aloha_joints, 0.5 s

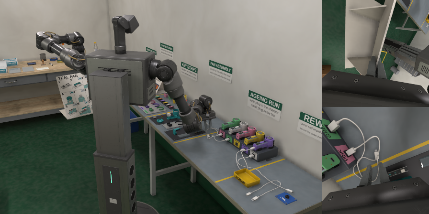R joints 7 22 -5 97 52 -109 105, 432 -463 860, 3 -14 -99, -46 88 -14, 20. L joints 142 69 -137 116 -83 46 -88, 333 416 1197, -31 -39 -87, -54 -67 50, 3. Torso joints 872. Base. Camera -1431 -696 1782, 88 28 -38, 30 -96 -1
[2.473, 1.206, -2.397, 2.029, -1.455, 0.797, -1.527, 0.02, 0.125, 0.392, -0.088, 1.697, 0.910, -1.896, 1.827, 0.18, 0.872, 0.000, 0.000, 0.000]

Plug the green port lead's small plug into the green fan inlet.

[2.472, 1.204, -2.397, 2.025, -1.455, 0.802, -1.531, 0.00, 0.148, 0.383, -0.079, 1.652, 0.918, -1.924, 1.857, 0.18, 0.872, 0.000, 0.000, 0.000]
